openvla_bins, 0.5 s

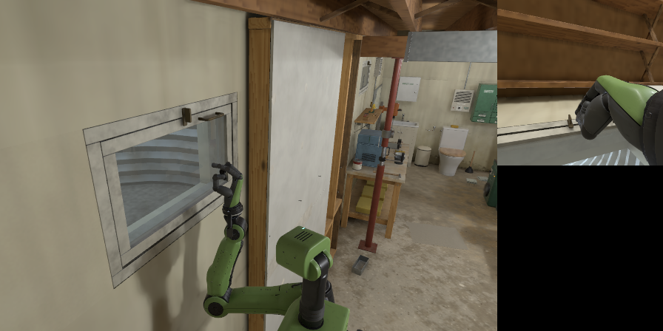R -103 4 923, -70 -67 -24, 70 -71 -10, 0, tips 22 44 81, 17 50 123, 6 43 74, -10 40 66. Camera 2239, 0 -93 -36

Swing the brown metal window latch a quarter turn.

106 73 88 156 203 110 0 128 128 128 128 128 128 128 128 128 128 128 128
